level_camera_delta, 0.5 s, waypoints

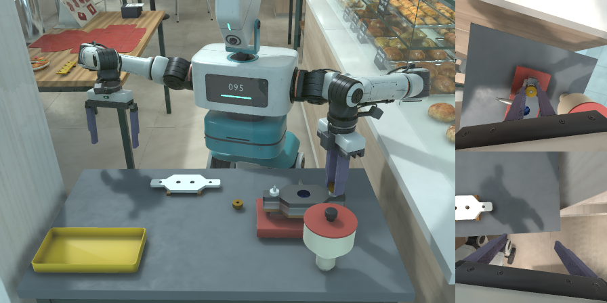R -373 694 1213, -3 99 -13, -97 0 23, 128. L 251 666 913, 0 100 0, 37 0 -93, 27. Base. Camera 788, -1 52 85, 100 3 0

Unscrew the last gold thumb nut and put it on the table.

R500500500 L500500500500470500489 B500500500
